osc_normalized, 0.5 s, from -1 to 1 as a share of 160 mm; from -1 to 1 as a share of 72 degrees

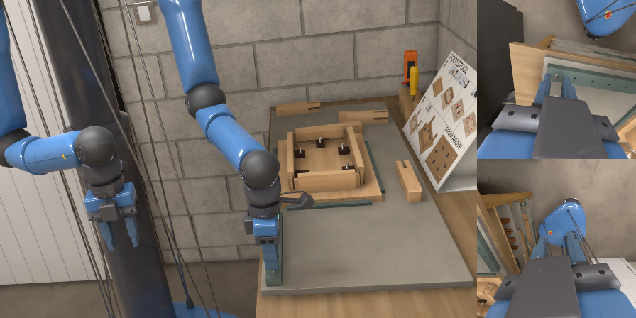R 305 -134 167, 0 0 -100, -50 -87 0, 40. L 481 116 74, 0 0 -100, -76 65 0, 25. Base. Camera 1193 -375 753, -76 47 -44, 58 80 -13

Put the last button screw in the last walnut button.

[0.000, 0.000, 0.000, 0.000, 0.000, 0.000, 0.15, -0.001, 0.006, -0.136, 0.000, 0.000, 0.000, 0.47, 0.000, 0.000, 0.000]
